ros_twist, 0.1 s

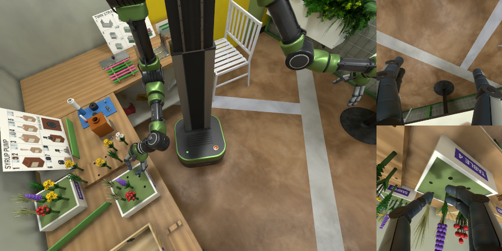R 475 -378 131, 37 -44 -82, 48 84 -24, 23, tips 0 -20 146, 12 20 147, -12 19 147. L 253 741 190, 0 0 -100, -100 0 0, 126, tips 0 75 145, 12 -74 147, -12 -74 147. Base. Camera 751 -83 942, -51 0 -86, 13 99 -8

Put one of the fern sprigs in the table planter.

right_twist: {linear: {x: -0.165, y: -0.074, z: -0.023}, angular: {x: -0.02, y: 0.11, z: -0.71}}
right_gripper: {position: 0.023}
right_thumb: {thumb_x: 0.000, thumb_y: 0.000, thumb_z: 0.000}
right_index: {index_x: 0.000, index_y: 0.000, index_z: 0.000}
right_middle: {middle_x: 0.000, middle_y: 0.000, middle_z: 0.000}
left_twist: {linear: {x: 0.000, y: 0.000, z: 0.000}, angular: {x: 0.00, y: 0.00, z: 0.00}}
left_gripper: {position: 0.126}
left_thumb: {thumb_x: 0.000, thumb_y: 0.000, thumb_z: 0.000}
left_index: {index_x: 0.000, index_y: 0.000, index_z: 0.000}
left_middle: {middle_x: 0.000, middle_y: 0.000, middle_z: 0.000}
cmd_vel: {linear: {x: 0.000, y: 0.000}, angular: {z: 0.00}}
